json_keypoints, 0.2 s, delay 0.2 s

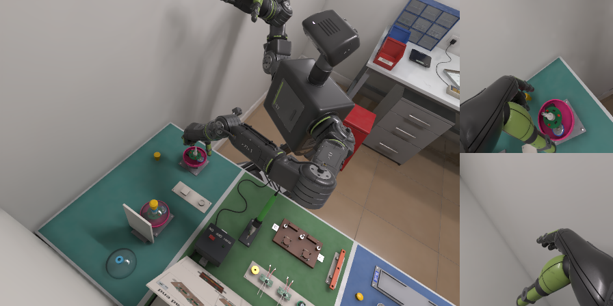R 340 -97 568, 71 70 5, 62 -65 43, 96, tips 15 -12 123, 21 106 124, 4 106 125, -13 107 122, -28 104 102. L 457 17 119, 1 0 -100, -59 80 -1, 71, tips 15 12 123, 15 -105 124, 6 -43 75, -10 -40 66, -21 -39 59. Base. Camera 682 552 856, -36 -50 -79, -91 36 19
{"right": {"points": [255.4, -181.4, 561.9, 304.5, -59.0, 542.8, 376.3, -135.0, 593.1], "thumb": [15.0, -12.1, 123.1], "index": [21.1, 105.7, 124.2], "middle": [4.0, 106.3, 125.3], "ring": [-12.5, 106.7, 121.6], "little": [-28.2, 104.4, 102.2]}, "left": {"points": [455.7, 17.9, 239.1, 429.9, 53.9, 118.6, 484.0, -19.3, 119.6], "thumb": [14.9, 11.8, 123.1], "index": [15.4, -105.2, 123.9], "middle": [6.5, -43.2, 75.0], "ring": [-10.0, -40.0, 66.0], "little": [-21.4, -38.7, 59.3]}, "base": [0.0, 0.0, 0.000]}

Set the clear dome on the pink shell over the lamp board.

{"right": {"points": [255.4, -181.6, 562.0, 304.6, -59.2, 542.6, 376.4, -135.1, 593.2], "thumb": [14.9, -12.0, 123.1]}, "left": {"points": [487.6, 56.5, 298.9, 466.2, 67.4, 177.4, 511.2, 25.9, 181.2], "thumb": [15.0, -9.0, 124.5], "index": [14.9, -82.3, 125.3], "middle": [6.2, -43.1, 74.1], "ring": [-10.0, -40.2, 65.8], "little": [-21.2, -38.7, 59.4]}, "base": [0.1, -0.1, 0.000]}
